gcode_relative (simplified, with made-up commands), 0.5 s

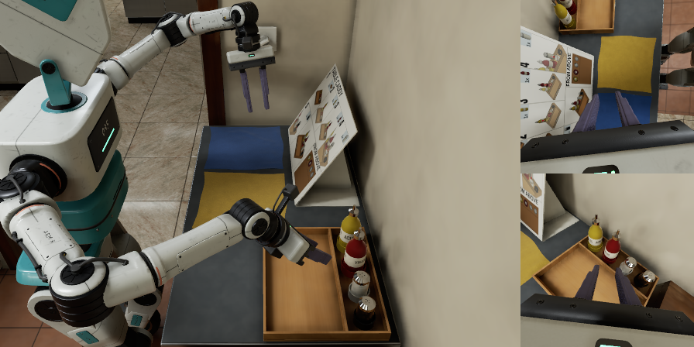R 654 -219 127, 58 34 -74, 55 -83 5, 39. L 513 247 240, 14 -24 -96, -98 -20 -9, 39. Base. Camera 534 -893 885, -1 79 -62, 100 1 -1

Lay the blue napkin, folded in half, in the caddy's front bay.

T1 G91 G1 X-46.7 Y109.5 Z-9.8 A-4.8 B5.9 C12.1 S38.8
T2 G91 G1 X32.6 Y22.4 Z-71.2 A12.7 B3.3 C-12.8 S38.9
